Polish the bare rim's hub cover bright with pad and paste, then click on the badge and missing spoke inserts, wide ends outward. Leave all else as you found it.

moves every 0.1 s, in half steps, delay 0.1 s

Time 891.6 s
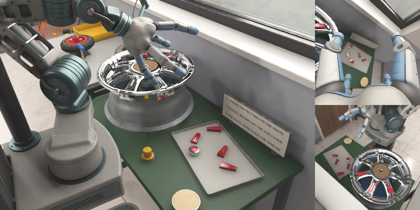C536 R503595442575564514517502401160t500407658i593500658m500593658r407500658e384554440

hold
B495500500
B482500500
B467500500
B460500501
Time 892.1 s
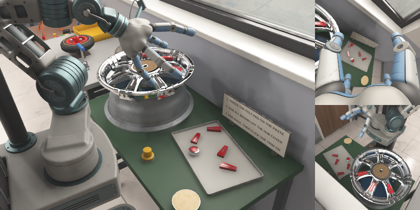C536 R497595438575565514517502401160t500407658i593500658m500593658r407500658e377554436

B465500501
B479500500
hold
hold
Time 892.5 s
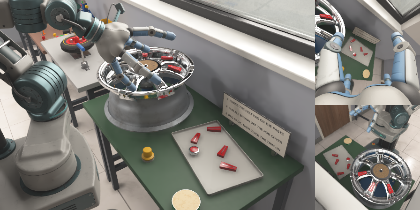C536 R487594434575564514517502401160t500407658i593500658m500593658r407500658e368553432

hold
hold
R500514493504504514500t500506500i494500500m500494500r506500500e518478487
R502534487506508529500t500512500i488500500m500488500r512500500e539456475
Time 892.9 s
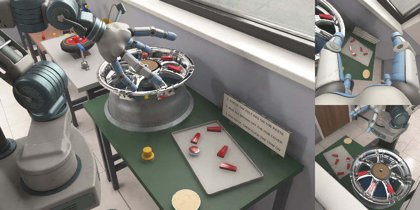C536 R488596434573567514516503401160t500408658i592500658m500592658r408500658e369552431

R502554480506512543500t500511500e564444467
R501572478507518552500t500511499i489500499m500489499r511500499e585448478
R499588475508524553500t500511500i489500500m500489500r511500500e598460489
R498598473507530552500t500511500i489500500m500489500r511500500
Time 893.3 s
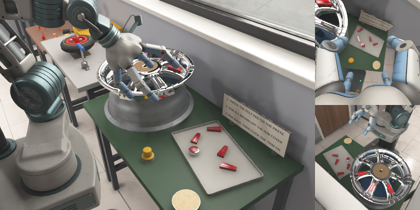C536 R487608430551585511504511401138t500422657i579500658m500579658r421500658e380543427

R489608474507534547500t500512500i488500500m500488500r512500500
R484614477507534540500t500511500i489500500m500489500r511500500e599476486
R478618485510530529500t500511500i489500500m500489500r511500500e586480480
R469616495510522517500t500512500i489500500m500489500r511500500e570492477
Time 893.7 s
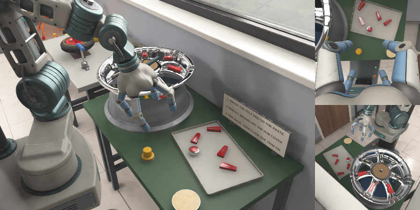C536 R484635424522597508474514405107t500438658i564500658m500564658r436500658e406537424

R462608511512506505500t500512500i489500500m500489500r511500500e548502474
R459596524513492495500t500512500i489500500m500489500r511500500e529508471
R461572528515484489500t500512500i488500500m500488500r512500500e516512472
R469550525511482487500t500512500i488500500m500488500r512500500e508510474
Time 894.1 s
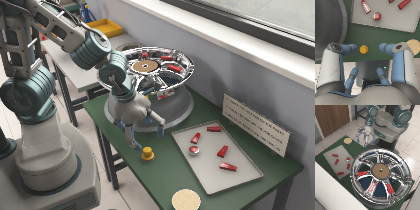C536 R476654428520597516473521406083t500451658i553500658m500553658r447500658e414537420

R483524515t500512500i488500500m500487500r512500500e501506486
R494508506502496496500t500506500i487500500m500487500r513500500
Rt500505500i494500500m500494500r506500500
Rt500502500i494500500m500495500r506500500
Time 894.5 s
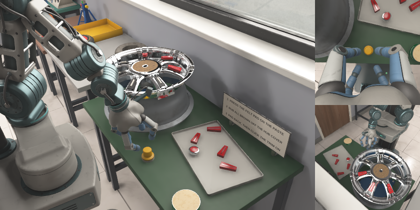C536 R473658430524595521481526405055t500463658i538500658m500538658r462500658e416539417

Rt500505499i494500498m500494498r506500498
R503512501t500501500i497500500m500498500r503500500
R508538502i499500500m500499500r501500500e536518490
R513562506t500498500e561530490
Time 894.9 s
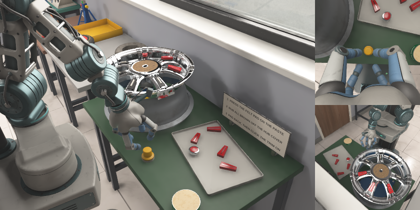C536 R474660430524595521481526405049t500466657i534500657m500534657r466500657e416539417

R515574510t500499500
R516570511
R515556510
R509534507
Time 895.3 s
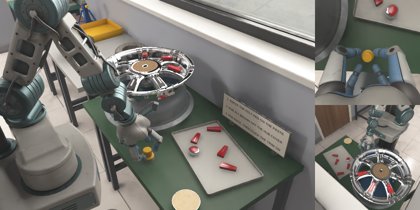C536 R477675432523595521481526405051t500465657i535500658m500535658r465500658e431546416

R504514502
hold
hold
hold
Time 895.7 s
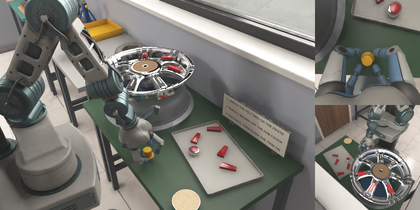C536 R478678433524595521481526405051t500465657i535500658m500535658r465500658e436549416

Rt500506500i494500500m500494500r506500500
Rt500512500i488500500m500488500r512500500
Rt500512500i488500500m500488500r512500500
Rt500509500i491500500m500491500r509500500
Rt500508497i488500495m500488495r512500495
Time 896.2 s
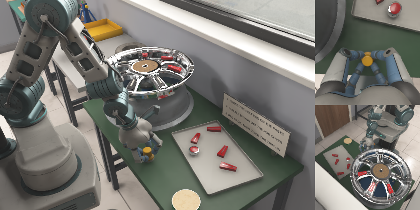C536 R478678433524595521481526405029t500477658i524500658m500525658r476500658e436549416

Rt500517491i474500485m500473485r526500485
R500496500t500525484i462500474m500461473r538500474
R500476500r537500474
R503454498t500524485i462500473m500461472r538500473
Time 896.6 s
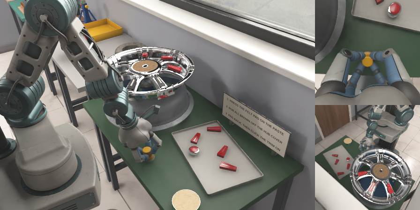C536 R478677433524595521481526405024t500480656i521500656m500523657r479500657e436549416

R518446483494504506500m500460471r538500472
R536452463488508512500
R557462434486514513500
R569470408488520512500
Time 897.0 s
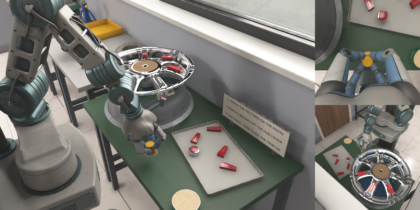C536 R484666425520597513474518405024t500480656i521500656m500523657r479500656e431543417

R572480393492524507500e556500486
R566488387497524502500
R560494384499524498500
R553500381502524496500e564506455
